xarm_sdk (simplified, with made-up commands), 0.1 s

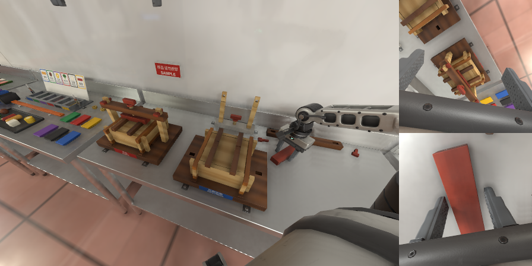R 311 -535 19, 0 0 -100, 99 10 0, 52. L 402 -38 504, 0 0 -100, 0 100 0, 110. Base. Head -25 42. Camera 116 -35 489, 67 -32 -67, -42 -91 0
right.set_servo_cartesian([310.5, -535.5, 19.4, -179.9, 0.1, 95.7])
right.set_gripper_position(399)
left.set_servo_cartesian([402.3, -37.9, 503.7, -180.0, 0.0, -179.9])
left.set_gripper_position(850)
base.move(0.0, 0.0, 0.0)
head.move(-25.1, 41.9)

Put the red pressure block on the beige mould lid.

right.set_servo_cartesian([309.8, -535.1, 19.7, -180.0, 0.1, 95.7])
right.set_gripper_position(194)
